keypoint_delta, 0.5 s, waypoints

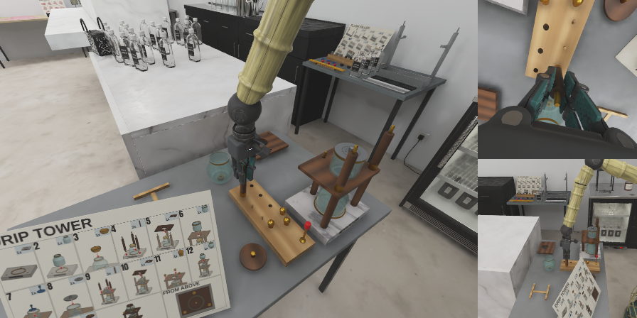R 12 486 513, 0 100 1, -83 0 -56, 18. Camera 1382, 0 64 77, 100 0 0

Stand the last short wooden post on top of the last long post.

R580364508487501491517501511
